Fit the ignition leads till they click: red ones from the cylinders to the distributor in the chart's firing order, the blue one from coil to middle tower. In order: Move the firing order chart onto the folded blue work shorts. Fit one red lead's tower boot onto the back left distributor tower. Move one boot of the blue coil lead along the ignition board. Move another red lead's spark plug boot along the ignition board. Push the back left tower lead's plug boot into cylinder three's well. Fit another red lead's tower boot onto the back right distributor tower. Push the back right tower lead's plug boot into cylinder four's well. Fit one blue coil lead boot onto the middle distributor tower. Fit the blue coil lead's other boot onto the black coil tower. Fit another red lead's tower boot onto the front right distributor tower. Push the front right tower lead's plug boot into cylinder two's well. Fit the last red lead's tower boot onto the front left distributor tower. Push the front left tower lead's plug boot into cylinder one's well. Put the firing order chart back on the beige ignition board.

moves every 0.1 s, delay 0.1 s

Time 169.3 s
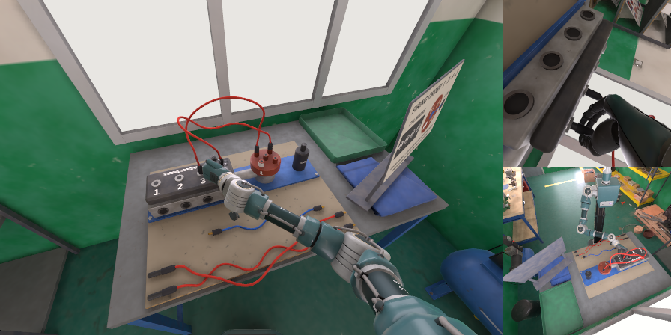C548 R471634374512531594401499513012t512531624i524558625m506559625r490542557l478541552e560619286

R502519500e501502498
Re501502498
R502513500
hold
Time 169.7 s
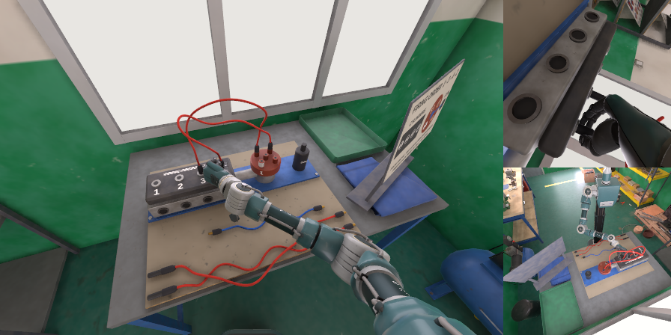C548 R471636374512531594401499513012t511531624i524557625m507558625r489543556l478541551e560620286

hold
hold
R501508500
R501503500
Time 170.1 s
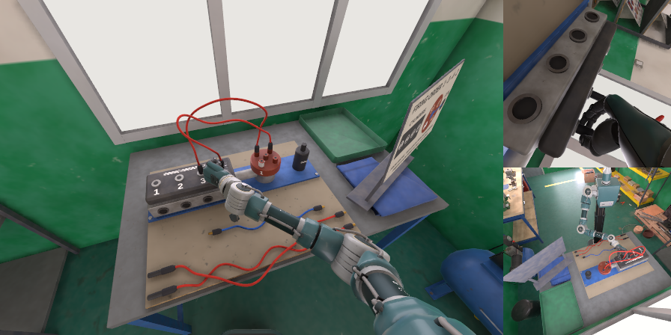C548 R471636374512531594401499513012t511531624i524558625m507558625r489543556l478541551e560620286

R501499500
R501497500
R501499500
R500501500
